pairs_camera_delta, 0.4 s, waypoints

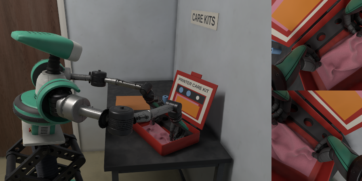R 200 255 1206, -26 93 26, 77 4 63, 0, tips 20 38 125, 20 52 121, 5 46 116, -11 42 110, -23 44 102. L 113 191 1352, -22 95 21, -89 -11 -44, 0, tips 18 -38 125, 20 -52 121, 5 -44 115, -11 -42 111, -22 -45 101. Base. Camera 716, 0 -93 -37

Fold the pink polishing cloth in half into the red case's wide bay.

R: position x=-2 y=-2 z=-2 rotation rx=-0.2 ry=+0.2 rz=-0.4 thumb thumb_x=+1 thumb_y=+13 thumb_z=-4 index index_x=+1 index_y=-10 index_z=-5 middle middle_x=+0 middle_y=-2 middle_z=-2 ring ring_x=+0 ring_y=+1 ring_z=+0 little little_x=+0 little_y=+0 little_z=+0 | L: position x=-1 y=-2 z=-2 rotation rx=+0.0 ry=+0.1 rz=-0.4 thumb thumb_x=+1 thumb_y=-13 thumb_z=-5 index index_x=+0 index_y=+11 index_z=-5 middle middle_x=+0 middle_y=+1 middle_z=-1 ring ring_x=+0 ring_y=+0 ring_z=+0 little little_x=+0 little_y=+0 little_z=+0 | base forward=+0 left=+0 turn_left=+0.0
